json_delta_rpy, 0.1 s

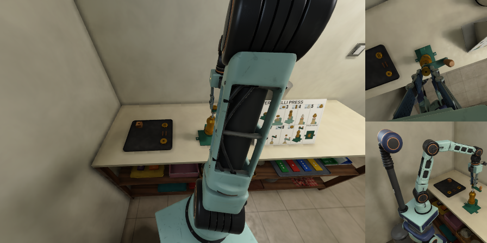R 417 -256 1098, 1 -2 -100, -42 -91 1, 25. Base. Head -22 45. Camera -5 104 1497, 66 -27 -71, -38 -93 0

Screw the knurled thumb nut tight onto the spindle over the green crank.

{"arm": {"grip": 0.10}}
